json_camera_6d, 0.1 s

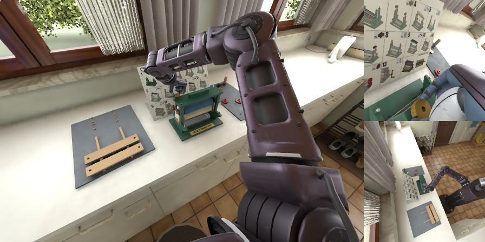R -25 -118 601, 0 69 73, 64 -56 53, 14, tips 10 20 104, 13 56 105, 5 37 54, -8 34 50, -18 33 45. Base. Head -28 46. Camera 559, 0 -69 -72
{"arm": {"position": [-0.025, -0.118, 0.601], "rotation": [-0.771, -0.461, 0.440, 0.637, -0.560, 0.529], "gripper": 0.014, "thumb": [0.010, 0.020, 0.104], "index": [0.013, 0.056, 0.105], "middle": [0.005, 0.037, 0.054], "ring": [-0.008, 0.034, 0.050], "little": [-0.018, 0.033, 0.045]}, "base": [0.000, 0.000, 0.000], "head": [-0.487, 0.803]}

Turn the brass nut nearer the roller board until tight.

{"arm": {"position": [-0.024, -0.118, 0.601], "rotation": [-0.972, -0.168, 0.164, 0.235, -0.698, 0.676], "gripper": 0.019, "thumb": [0.011, 0.017, 0.104], "index": [0.014, 0.061, 0.105], "middle": [0.005, 0.036, 0.055], "ring": [-0.007, 0.034, 0.050], "little": [-0.018, 0.033, 0.045]}, "base": [0.000, 0.000, 0.000], "head": [-0.487, 0.803]}
